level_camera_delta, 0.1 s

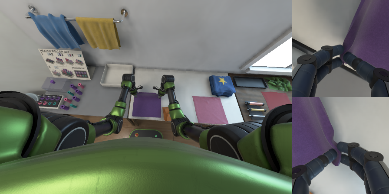R 133 846 413, -4 96 29, 31 -26 91, 0, tips 0 -14 145, 12 3 147, -12 4 146. L -100 847 422, 6 96 28, 23 26 -94, 0, tips 0 13 145, 12 -3 147, -12 -3 146. Base. Head 3 66. Camera 1700, 0 91 41, 100 0 0

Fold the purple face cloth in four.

R499487481511496501500t500526487i500479488m500481490 L498488481510504498500t500476487i500520489m500518490 B500500500
